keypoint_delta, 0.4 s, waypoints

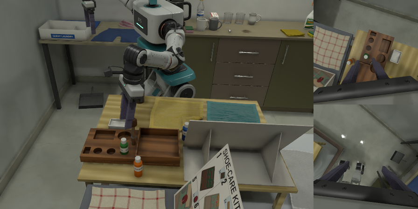R -393 552 1625, 0 100 0, -42 0 91, 128. L -105 619 798, -16 98 -7, -40 0 92, 49. Base. Camera 809, 1 56 83, 100 -2 0

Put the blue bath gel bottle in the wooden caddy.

R501500500 L646493549499500490506500503 B500500500
